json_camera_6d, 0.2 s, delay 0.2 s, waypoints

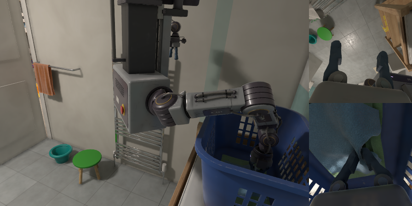R 419 291 785, -4 92 39, 92 19 -35, 2. L 121 -300 1232, -4 92 38, 37 37 -85, 72. Base. Camera 1517, 4 -92 -39
{"right": {"position": [0.419, 0.291, 0.785], "rotation": [0.400, -0.339, 0.851, 0.915, 0.191, -0.355], "gripper": 0.002}, "left": {"position": [0.121, -0.300, 1.232], "rotation": [0.926, -0.107, 0.361, 0.374, 0.372, -0.849], "gripper": 0.072}, "base": [0.000, 0.000, 0.000]}

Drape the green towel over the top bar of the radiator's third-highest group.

{"right": {"position": [0.418, 0.289, 0.784], "rotation": [0.400, -0.336, 0.852, 0.915, 0.187, -0.356], "gripper": 0.000}, "left": {"position": [0.121, -0.300, 1.232], "rotation": [0.926, -0.107, 0.361, 0.374, 0.372, -0.849], "gripper": 0.072}, "base": [0.000, 0.000, 0.000]}
